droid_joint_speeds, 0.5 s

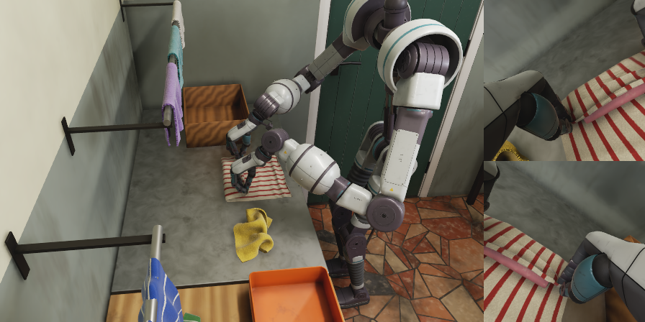R joints 28 36 -49 119 9 -80 56, 547 -97 850, 1 0 -100, 100 0 1, 0, tips 16 49 153, 26 63 155, 6 65 155. L joints 17 27 -33 119 5 -82 41, 547 113 848, -2 0 -100, -100 -1 2, 0, tips 23 -49 154, 27 -66 156, 7 -59 154. Torso joints 566. Base. Camera 666 1351 1913, -7 -79 -60, -100 10 -1

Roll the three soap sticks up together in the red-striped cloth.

[-0.01, 0.00, 0.00, 0.01, -0.01, 0.00, 0.01, 1.00, 0.000, 0.000, 0.000, 0.000, 0.000, 0.000, 0.000, 0.000, 0.000, 0.00, 0.02, -0.02, 0.01, 0.00, 0.01, 0.03, 1.00, 0.000, 0.000, 0.000, 0.000, 0.000, 0.000, 0.000, 0.000, 0.000, 0.001, 0.000, 0.000, 0.000]
